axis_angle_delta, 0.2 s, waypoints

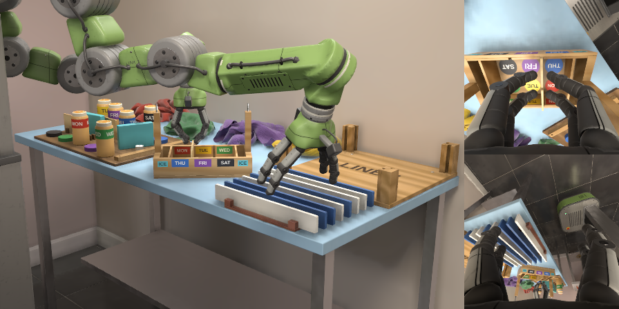R 289 -607 156, 11 33 -94, -95 31 0, 126, tips 18 -74 147, 18 74 147, -18 74 147, -18 -74 147. L 488 -61 107, 2 -1 -100, -69 72 -2, 14, tips 18 15 146, 18 -15 146, -18 -14 146, -18 15 146. Base. Camera -622 -1323 532, 68 68 -27, 70 -71 0

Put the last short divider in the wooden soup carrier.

right position: 0.1 0.0 0.0; middle: 0.0 0.0 0.0
left position: 3.6 6.3 2.0; rotation: 0.02 0.02 -1.00 16.2; gripper: 1.7; thumb: 0.0 0.1 0.1; index: 0.0 -0.1 0.0; middle: 0.0 -0.2 0.0; ring: 0.0 0.2 0.0
base: 0.0 0.0 0.0
